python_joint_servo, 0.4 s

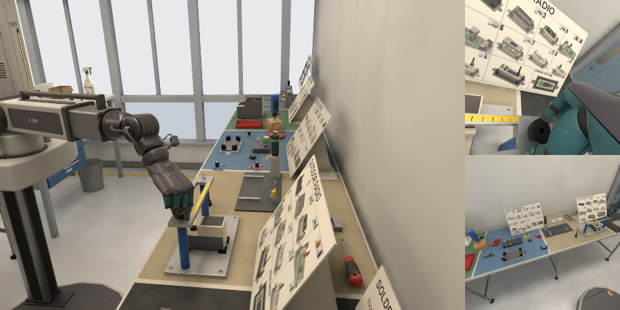R joints 23 91 96 -8 -56 14, 677 -272 171, -1 2 -100, 82 -57 -2, 9, tips 14 25 122, 16 66 123, 7 32 70, -8 29 64, -17 31 56. Torso joints 678. Base. Camera 914 -994 587, -14 93 -34, 99 13 -3
arm.servo_j([0.400, 1.596, 0.096, -0.137, -0.982, 0.247])
arm.gripper.move(0.009)
arm.move_thumb(0.014, 0.025, 0.122)
arm.move_index(0.016, 0.066, 0.123)
arm.move_middle(0.007, 0.032, 0.070)
arm.move_ring(-0.008, 0.029, 0.064)
arm.move_little(-0.017, 0.031, 0.056)
torso.move(0.678)
base.move(0.000, 0.000, 0.000)

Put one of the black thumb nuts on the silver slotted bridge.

arm.servo_j([0.266, 1.591, 0.147, -0.612, -1.391, 1.272])
arm.gripper.move(0.000)
arm.move_thumb(0.017, 0.038, 0.118)
arm.move_index(0.017, 0.052, 0.120)
arm.move_middle(0.007, 0.033, 0.070)
arm.move_ring(-0.008, 0.029, 0.062)
arm.move_little(-0.016, 0.031, 0.057)
